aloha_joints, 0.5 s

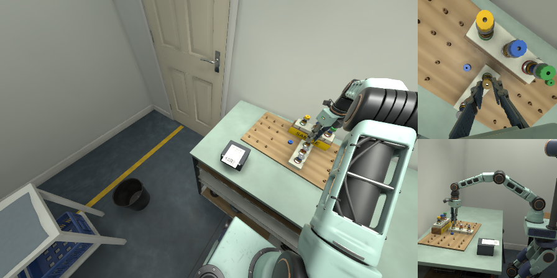R joints -9 56 -13 59 12 66 129, 677 24 102, 0 0 -100, 74 -67 0, 25. Torso joints 333. Base. Camera -20 181 673, 50 38 -78, 61 -80 0
[-0.149, 0.973, -0.227, 1.034, 0.203, 1.156, 2.243, 0.18, 0.333, 0.000, 0.000, 0.000]

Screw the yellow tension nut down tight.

[-0.150, 0.973, -0.230, 1.034, 0.204, 1.155, 2.251, 0.29, 0.333, 0.000, 0.000, 0.000]
